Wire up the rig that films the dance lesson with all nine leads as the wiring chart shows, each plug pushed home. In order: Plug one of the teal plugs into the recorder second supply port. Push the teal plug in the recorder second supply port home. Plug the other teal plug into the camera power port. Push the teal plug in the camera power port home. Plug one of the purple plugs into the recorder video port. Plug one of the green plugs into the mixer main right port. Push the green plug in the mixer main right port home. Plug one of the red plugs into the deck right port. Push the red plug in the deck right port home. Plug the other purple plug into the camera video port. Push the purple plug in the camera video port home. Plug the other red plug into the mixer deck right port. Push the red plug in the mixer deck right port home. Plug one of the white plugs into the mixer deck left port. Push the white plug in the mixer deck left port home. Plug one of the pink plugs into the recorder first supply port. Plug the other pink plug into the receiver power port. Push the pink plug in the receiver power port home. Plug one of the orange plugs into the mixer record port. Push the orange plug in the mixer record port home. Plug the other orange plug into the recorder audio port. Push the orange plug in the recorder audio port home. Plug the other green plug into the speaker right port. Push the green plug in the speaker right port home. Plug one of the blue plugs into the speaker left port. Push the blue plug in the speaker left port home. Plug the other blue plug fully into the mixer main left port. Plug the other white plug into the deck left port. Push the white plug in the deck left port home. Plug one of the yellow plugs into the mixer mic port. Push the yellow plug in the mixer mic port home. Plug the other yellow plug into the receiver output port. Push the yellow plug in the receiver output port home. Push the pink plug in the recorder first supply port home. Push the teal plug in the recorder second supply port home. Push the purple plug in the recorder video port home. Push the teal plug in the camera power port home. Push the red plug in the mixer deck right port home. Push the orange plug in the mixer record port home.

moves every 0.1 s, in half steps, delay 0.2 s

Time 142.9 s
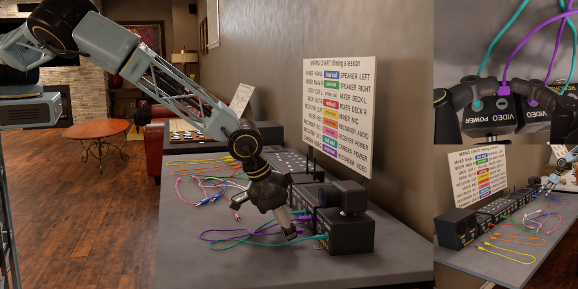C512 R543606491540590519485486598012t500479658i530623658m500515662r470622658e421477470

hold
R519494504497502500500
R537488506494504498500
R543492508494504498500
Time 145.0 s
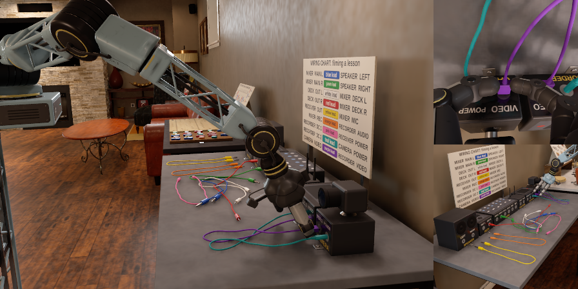C512 R555606493542590514488490599013t500480657i530626655m500516662r470625656e430479478

R507504500
hold
hold
hold
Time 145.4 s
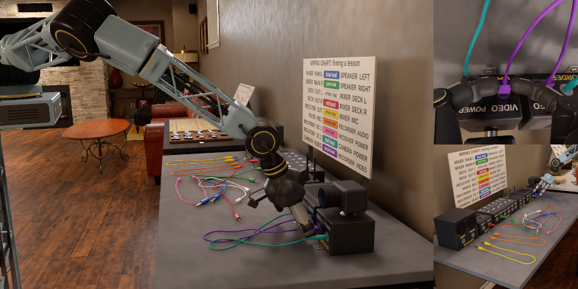C512 R555606493542589514488490599013t500480657i530626655m500516661r470626655e430479477

R504502501t500505497m500492496
R502502501t500499500m500499500
Rm500501500
R501502498
R501502498t500498500m500502500
hold
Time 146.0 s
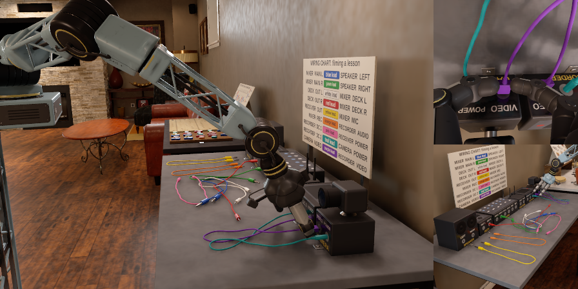C512 R555606493543589514488490599014t500479657i530626655m500517661r470626655e430479477

R494506501497494500500t500497500m500502500
R490510500494488501500m500501500
R489512502493488503500
R492512504494490501500t500498501
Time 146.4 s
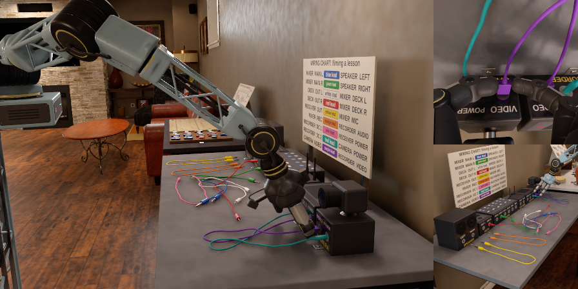C512 R554607493542590514484492598018t500478657i530626655m500519661r470626655e430479477

R498510506
hold
hold
hold
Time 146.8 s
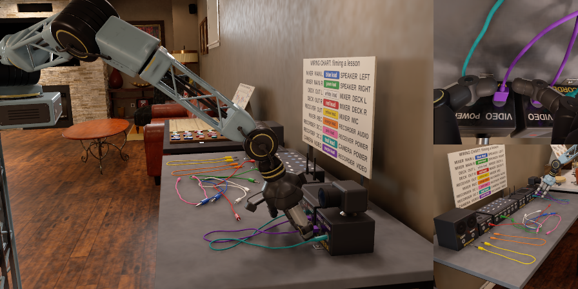C512 R553609494541590513480495598019t500477657i530626655m500519661r470626655e430479478

R497500498t500504501i500498501m500495499r500499501
R493500495t500506501m500493499
hold
R498500499t500505500m500494499r500499501
R501500498t500504500i500501500m500494500
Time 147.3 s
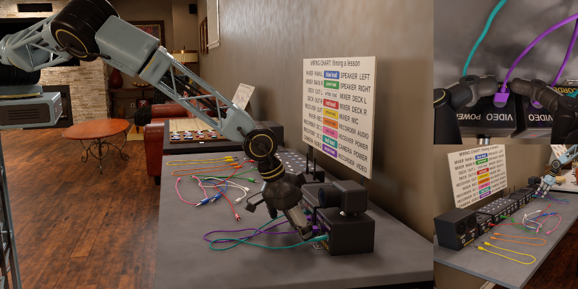C512 R552609493541590513480495598011t500480658i530624657m500514661r470625656e429479477

Rt500504500m500495500
R501500498t500504500m500495500
Rt500505499m500494499
R507500500t500501499m500498499
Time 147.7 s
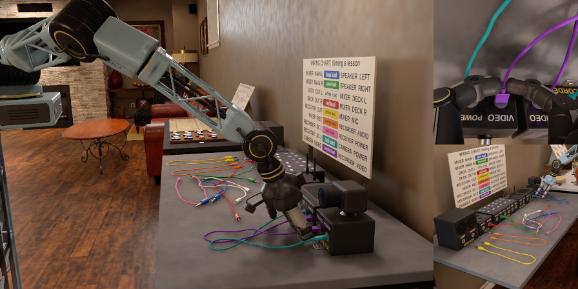C512 R552609493541590513480495598001t500484659i530626656m500509661r470625657e429480477

R512498501t500506496i500497502m500489494r500497503
R516498501t500512492i500494505m500481487r500493506
R519498504t500517489i500492506m500473481r500493506
R522498503t500519488i500492506m500471478r500492506
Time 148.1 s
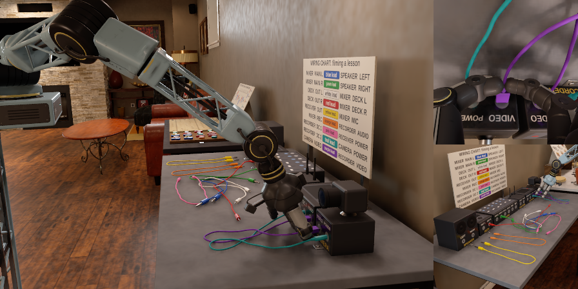C512 R553609492540590513480495598000t500485658i530623658m500507660r470624658e430481477

R524498504i500492506m500472479r500492506e508516506
R520500502i500492506m500473480r500492506e507514505
R522502501i500492505r500492506e510514507
R522500501t500516490i500492505r500492506
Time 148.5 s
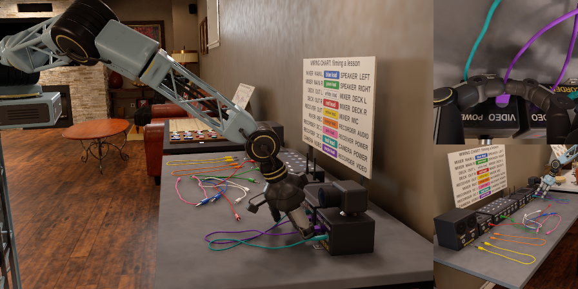C512 R554609493541590514480494598000t500488656i530614665m500506658r470617663e430482477

R522496501i500492505
R520498502i500492505r500492505
R520500502i500492505r500492505
Ri500491504r500492505
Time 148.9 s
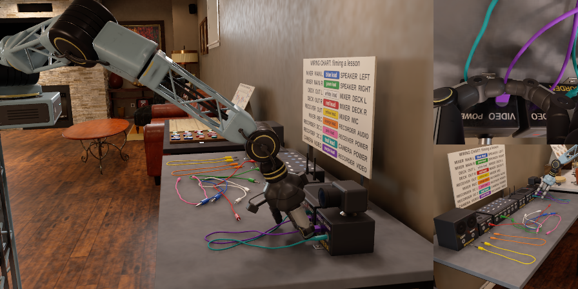C512 R554609493541590514479494598000t500488656i530606670m500506658r470614665e429482476

Ri500494503m500473482r500492505
Rt500515491i500495502m500474483r500492505
hold
R519502501i500498501r500494504
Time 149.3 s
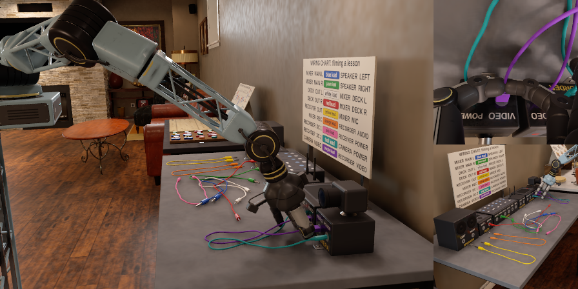C512 R554609493541590514480494598000t500488656i530598674m500506658r470612666e429483476

R512502501t500509494i500506497m500483489r500498502
R504502501t500497500i500516491m500501498r500505496
R500500503t500489501i500521487m500514501r500508494
R497498508t500488502i500520486m500516502
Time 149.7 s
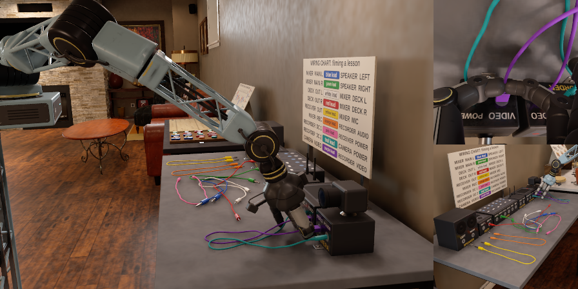C512 R553609493541590514480494598000t500487656i530600674m500506658r470612667e429482476

R497492508t500488502i500517487m500516502r500510492
R494484501499500502500i500508493m500507501
R492476497t500498500m500501500r500504496
R487468501499502502500t500501500i500499501
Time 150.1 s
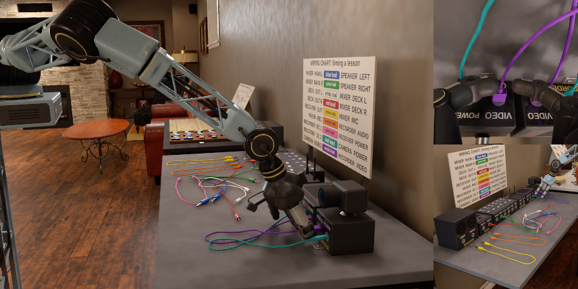C512 R553608494541590514480495598023t500476658i530624657m500522660r470622659e429479477

R475452522500508500500i500503498
R463438542500516500500
R460448553502524501500i500501499
R466468549502530501500
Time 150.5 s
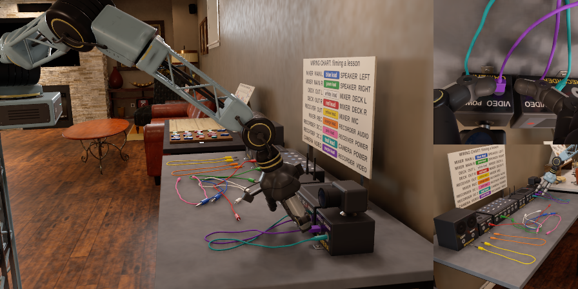C512 R549600496541590512484495599023t500475658i530624658m500522660r470624657e428464480

R468482546502534501500
R472484539502534501500i500502498e537416607
R476488534502534501500e537436604
R479496527502534501500e537452604
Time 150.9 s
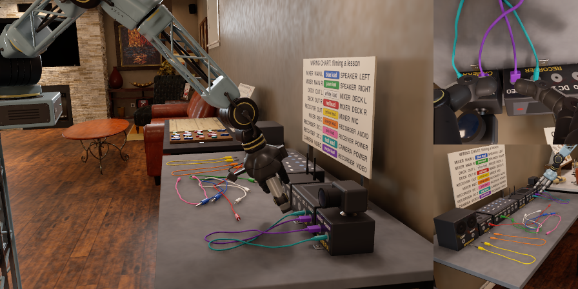C512 R542593506543590503506493600023t500476658i530623659m500522660r470624657e435443500

R482498526500532500500e537460611
R483498527499532502500
R483498527499532502500
R484500526500532500500
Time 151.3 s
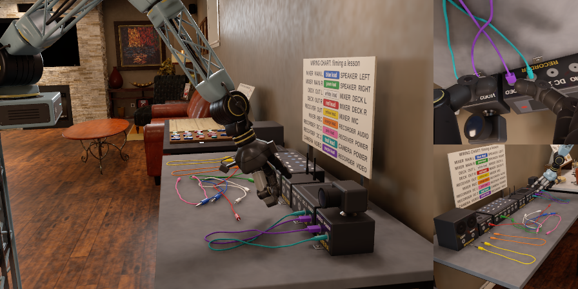C512 R537592511543590494530492595023t500476658i530623659m500522660r470624657e442434522

R482500526500532500500
R482498526500534500500e520492604
R480500528499538502500
R478502531500542500500
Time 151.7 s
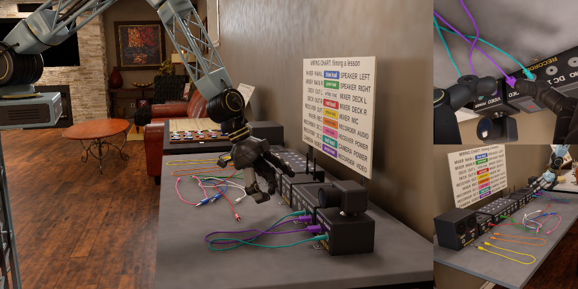C512 R533592517541590486551490585023t500476658i530623659m500522660r470624657e447431545

R476500542500548500500e510500605
R469500547500554500500e504502598
R463508552500560500500e503508600
R459518559500562497500e504518603
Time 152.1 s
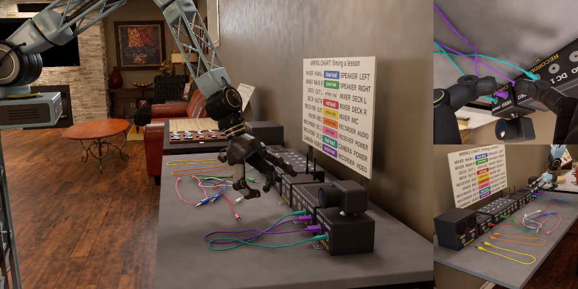C512 R528592523535590475576489565023t500476658i530623659m500522660r470624657e449430566

R457532561498554499500e507528598
R457546558498542499500
R463550550500528500500
R471544541499516502500
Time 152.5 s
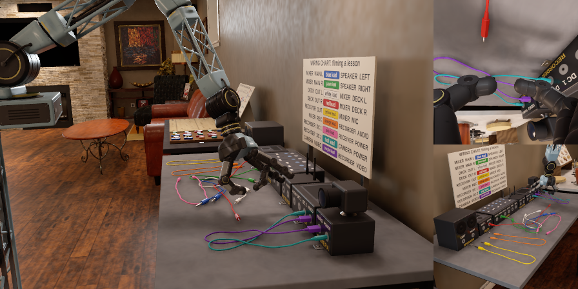C512 R520596535523590463595487529023t500476658i530623659m500522660r470624657e450436586

R481526523499508502500
R493512510
hold
hold
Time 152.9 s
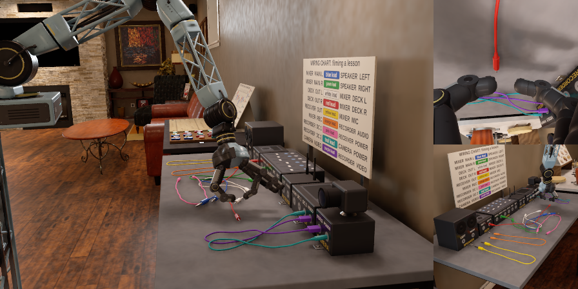C512 R514604542519590460598488518023t500476658i530623659m500522660r470624657e451441593

R494522498500502500500
R488542499
R490548500500502500500
R493538500
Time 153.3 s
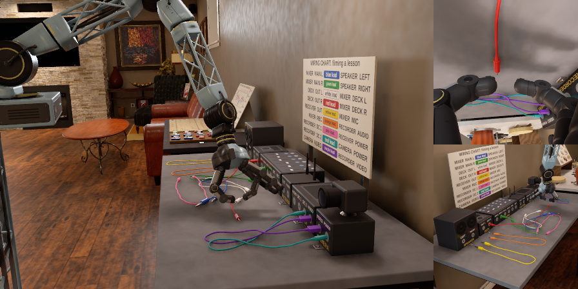C512 R513607542518590460598488517023t500476658i530623659m500522660r470624657e452444595

R496530499
R497524500
R500514503
R500504500
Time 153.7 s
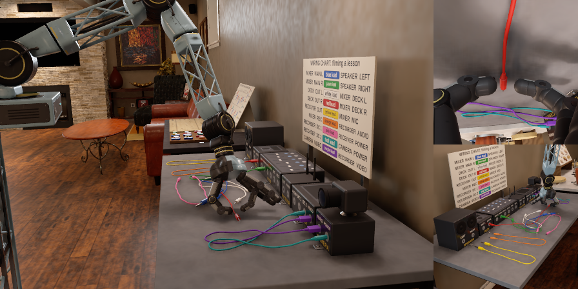C512 R512615541518590460598488516023t500476658i530623659m500522660r470624657e454451597

hold
hold
Rt500502501i500502498m500497500
R501502498t500504501m500495500
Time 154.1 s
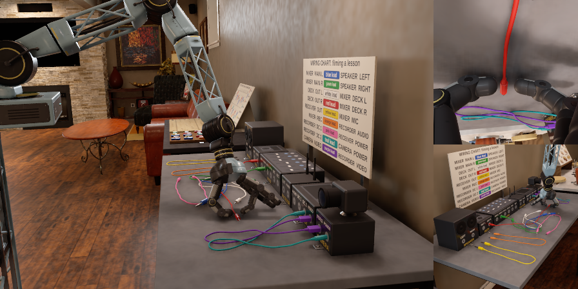C512 R512616541518590460598488516022t500476657i530623659m500522660r470624657e455451597

hold
R501502498t500503501m500495500
Rt500503500m500495500
Rm500495500
Rt500503500m500495500
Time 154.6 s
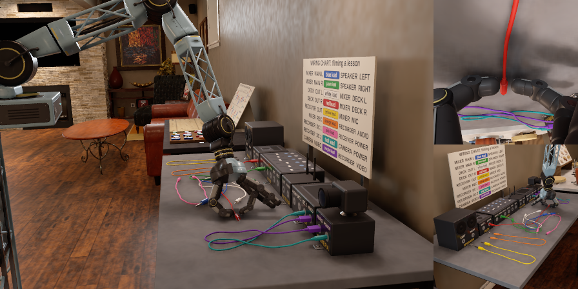C512 R512616541518590460598488516012t500481657i530622659m500516660r470624657e455451597

Rt500503501m500495500
Rt500503501m500495500
Rt500499501m500499500
R500496500t500506496i500500499m500489493r500497503
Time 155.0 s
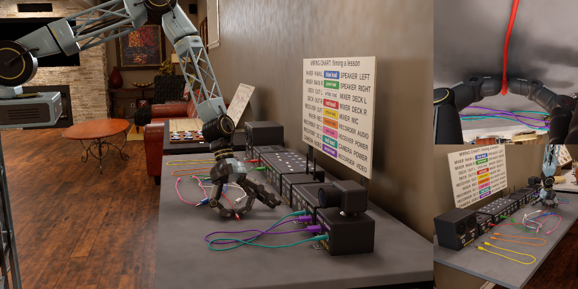C512 R512616541518590460598488516005t500483658i530622659m500511660r470624657e455451597

R500490500t500512492i500497502m500479485r500495505
R501482498t500515490i500494505m500476483r500493506
R498478499t500512492i500492506m500480487r500492506
R500476500t500511494i500493505m500484491r500492506
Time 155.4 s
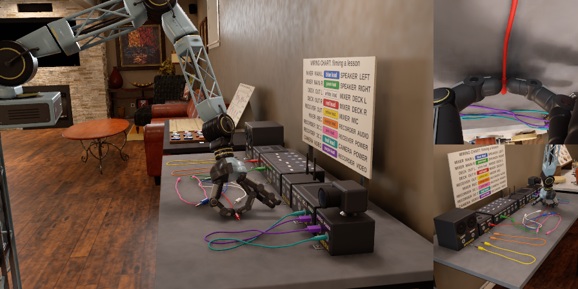C512 R512614541518590460598488517004t500483658i530617664m500510660r470622660e454449597

R500478500t500510494m500486492r500492506
R500486500i500499501r500492505
Rr500492505
Rr500492505
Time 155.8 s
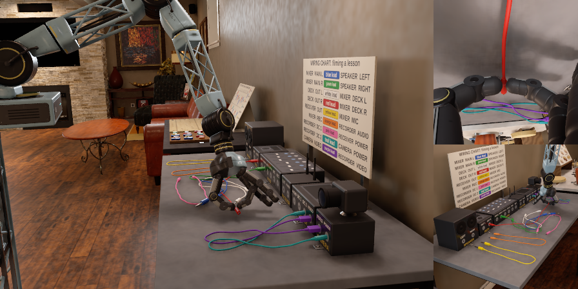C512 R512610541518590460598488516004t500483659i530606672m500510660r470612667e453445596

Rr500492505
R500496503r500492505
R503480517500496500500
R506460533500490500500
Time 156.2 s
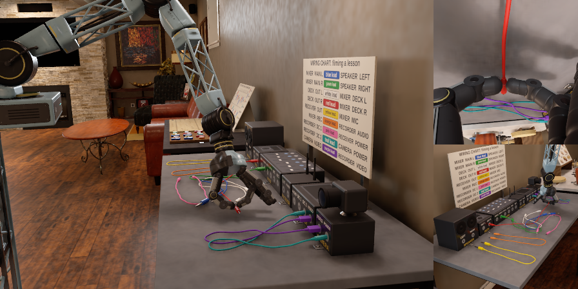C512 R512609541518590460598488516004t500483659i530608670m500510660r470602673e452445596

R509442553500480500500
R512438567499474502500
R510450573499464504500t500511493m500484491
R508470572499458504500t500513492m500482489
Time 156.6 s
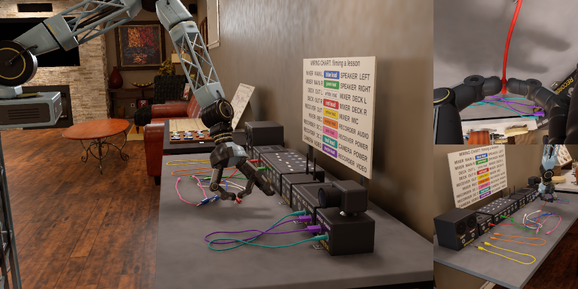C512 R514600550522590462596488527004t500483659i530608670m500510660r470598675e446436599

R507488566499454502500t500515490m500479486
R507496563499454502500t500516489m500476484
R504498561499454502500t500518487m500474481
R506498558499456502500t500520486m500471479
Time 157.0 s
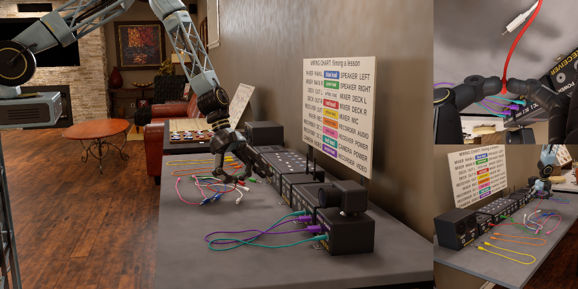C512 R516595565531590470583490555004t500483659i530608670m500510661r470598675e441431606

R505500559499456502500
R506502561499454502500
R505500559500454500500
R505500559500454500500e481512548
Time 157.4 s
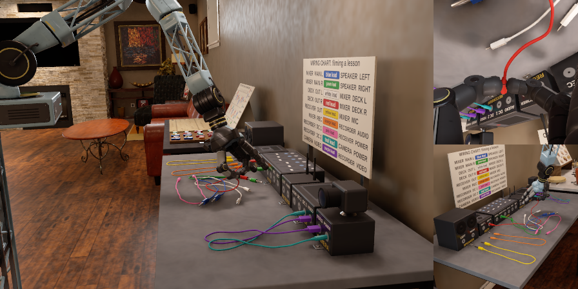C512 R517595578538590480561492579003t500483659i530608670m500510661r470598675e438431613

R504500561499454502500e483512545
R505502559499454502500e486512537
R507502559497454500500e490514532
R510508563498456499500
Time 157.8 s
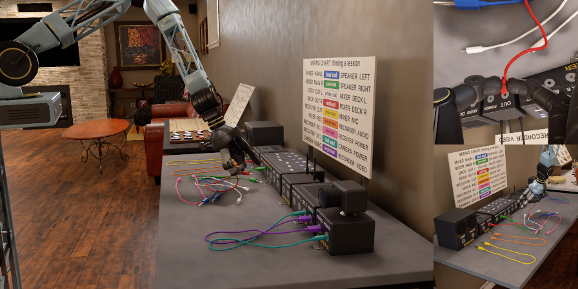C512 R518595591542591493531493595003t500483659i530608670m500510661r470598675e435434622

R517518566500460500500
R522530567500464500500
R526538560500472500500
R526540553500480500500
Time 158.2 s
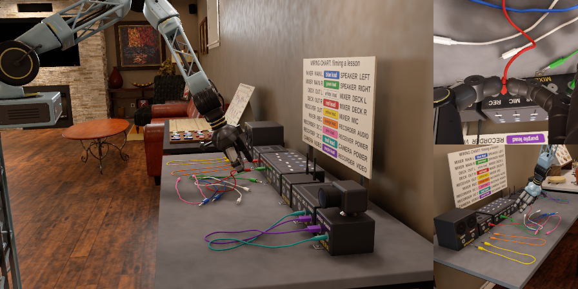C512 R521597605542591505500494600003t500483659i530608670m500510661r470598675e435439627

R523538541500488500500
R518530530501492498500
R510514517
R504504508t500519487m500473481
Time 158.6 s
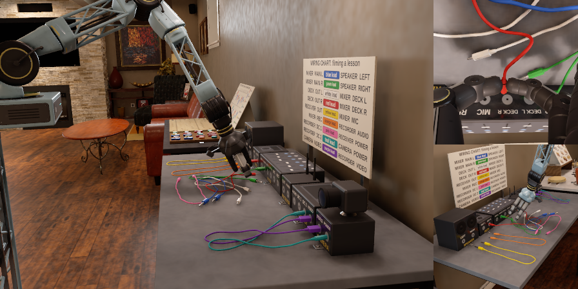C512 R526606615541591510487495599003t500483659i530608670m500510661r470598675e438447629

R500500500500498500500t500516490i500498501m500476484r500498501
Rt500513492i500496502m500480488r500496502
Rt500511494i500497502m500483491r500497501
Ri500500499m500484490r500503498
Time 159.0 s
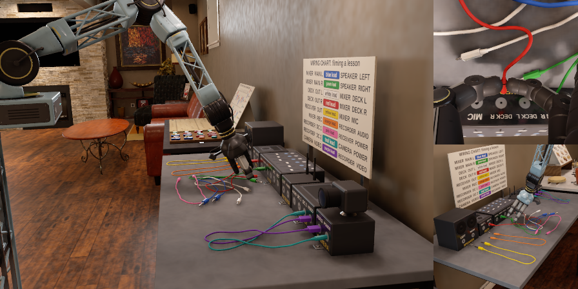C512 R527607616541591511485495599003t500483659i530607671m500510661r470597676e439448629

Ri500512492r500515491
Rr500518490
Ri500514490r500517489
Ri500508493r500516488
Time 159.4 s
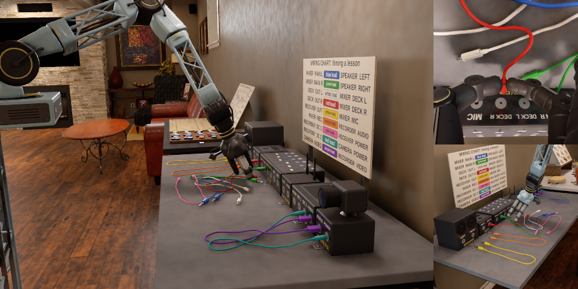C512 R527607617541591511485495599003t500483659i530611668m500510661r470603672e439448629

Ri500506495r500512490
Ri500506494r500511491
hold
Ri500506494
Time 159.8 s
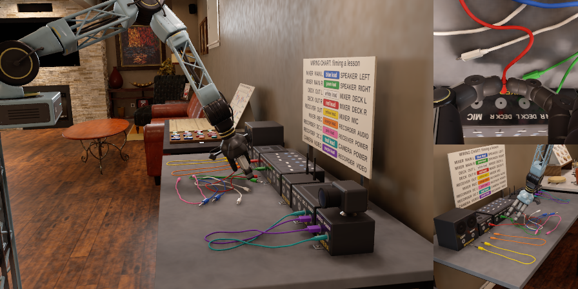C512 R527607616541591511485495599003t500483659i530619662m500510661r470622659e439448629

hold
hold
R523500502500502500500
R545500505500504500500e518512481
R548500504501504498500e518514481
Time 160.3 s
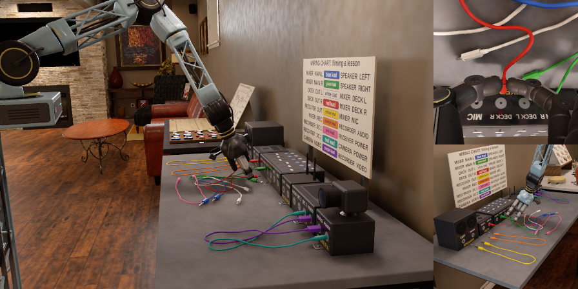C512 R527607617541591511485495599003t500483659i530621660m500510661r470627655e439448628

R537500504
R527498504
R520498502500500500500
hold
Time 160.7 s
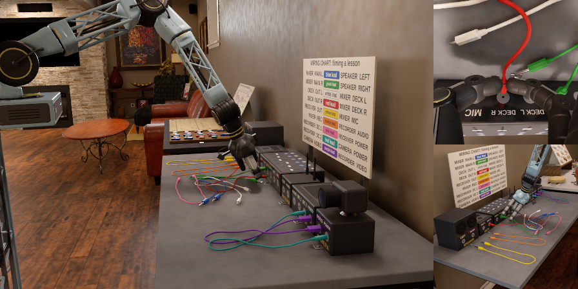C512 R536607618542590511487495599003t500483659i530621660m500510661r470627655e443450624

hold
hold
hold
R506500502
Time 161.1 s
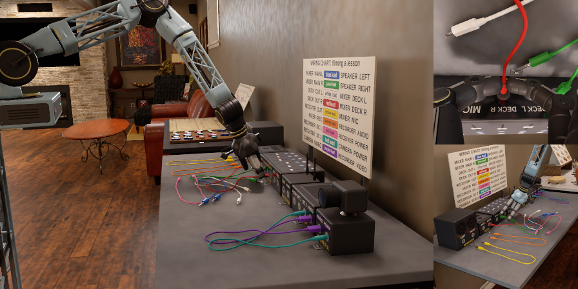C512 R538607618541590510487495599003t500483659i530621660m500510661r470627655e443450624

R508500503500502497500
R509500504
R509500504
hold
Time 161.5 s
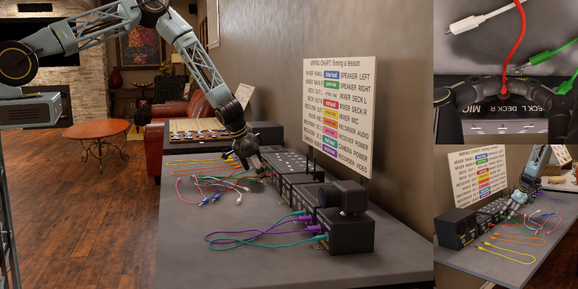C512 R539607618542590510488495599003t500483659i530621660m500510661r470627655e443451624

hold
R504498501501500498500
hold
hold
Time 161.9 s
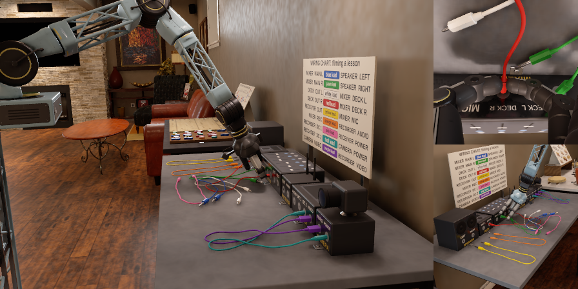C512 R539607618543590510488495599003t500483659i530621660m500510661r470627655e443451624

R503502502
R505504503
R506500502
R509496501
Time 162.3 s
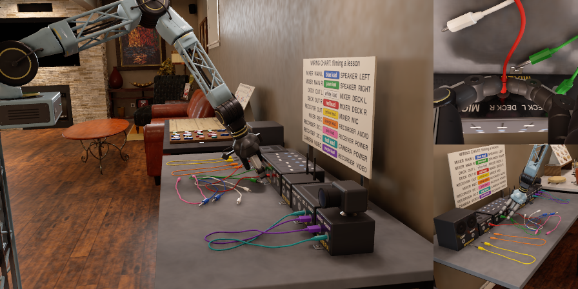C512 R539607618543590510488495599003t500483659i530621660m500510661r470627655e443451624

hold
R509500501
hold
Ri500506494
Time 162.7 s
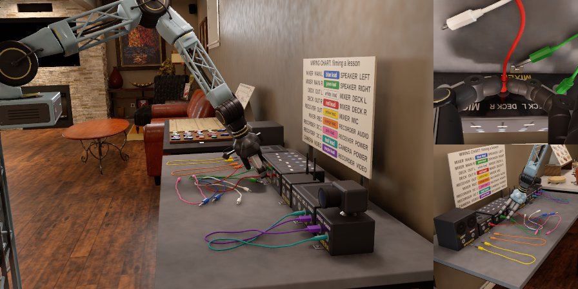C512 R540607618543590510488495599003t500483659i530621660m500510661r470627655e443451624

Rr500502498
Rr500504496
Rt500508495i500505496m500488492r500502498
Rt500503499i500502499m500496498r500499500
Rt500499500i500499501m500501500r500498502
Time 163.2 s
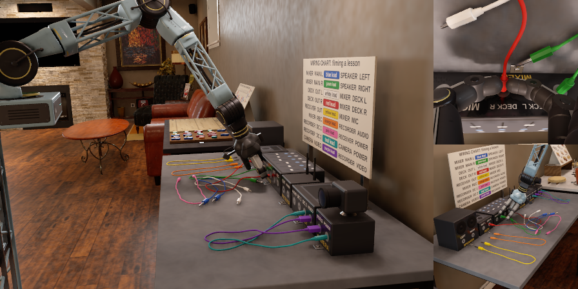C512 R540607618543590510488495599003t500483659i530622659m500510661r470629652e444451624

hold
Rt500498500r500502498
Rm500502500r500500501
Rt500496500m500504500r500498502
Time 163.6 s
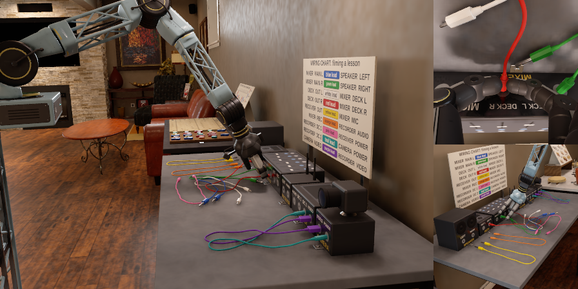C512 R540607618543590510487495599005t500483659i530621660m500511661r470629653e444451624

Rt500496500m500504500r500498502
Rt500497500r500497503
Rt500499500
Rt500501500
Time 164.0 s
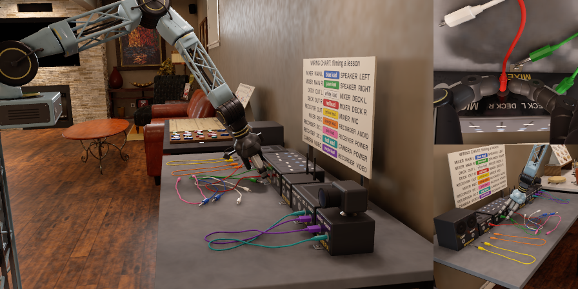C512 R540607619543590511487494599013t500479659i530621660m500515661r470627654e444451624

hold
R498502499
R491502496505500503500
R485504494509498504500
R482504490514496505500
R481506492517494504500t500501499i500502498m500501499
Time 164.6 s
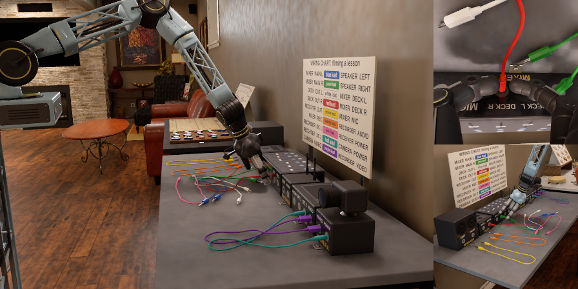C512 R539607618542590513486492599012t500480659i530621660m500515661r470626656e444451622

R486510495521492505500t500502499i500503498
R491514499523490506500i500503497
R495512497517494504500t500502499r500499500
hold
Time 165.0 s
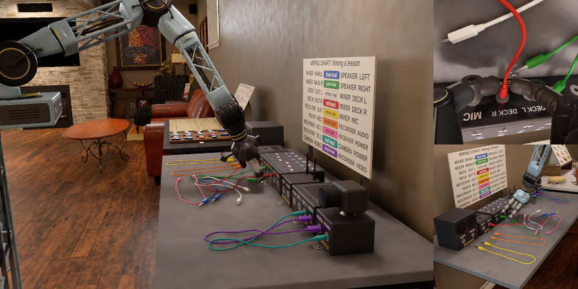C512 R536608618538588526482479596012t500481659i530622659m500516661r470625656e448451614

Rr500501499
Rr500505496
Rr500505496
Rr500502498
